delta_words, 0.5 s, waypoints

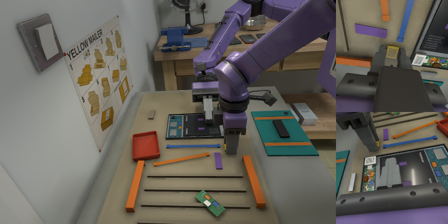R 85 402 559, -7 45 -89, -100 0 8, 0. L 126 420 452, 0 100 1, 9 -1 100, 29. Base. Camera 449, -6 55 83, 99 10 0

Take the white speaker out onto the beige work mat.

R right 0 L right 5 up 15 away 20 tipaway 0
